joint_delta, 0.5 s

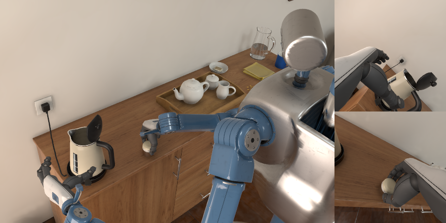R joints 38 -5 -71 100 -3 -112 87, 572 236 851, 2 6 -100, 95 -31 0, 60, tips 22 27 175, 31 109 178, 6 108 177, -18 101 173, -39 104 155. L joints -29 33 45 107 108 -41 20, 555 645 1000, 64 -75 -17, -76 -65 -1, 136, tips 22 25 170, 29 -157 172, 5 -159 173, -18 -158 168, -40 -155 141. Torso joints 416. Camera -335 979 2039, 57 -53 -64, -64 -77 7

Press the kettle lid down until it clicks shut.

R518502492504522491514516t500490501i499506500m500507501r500515500l500515500 L500499500499500500499500t500501500i500500500m500500500r500500500l500498499
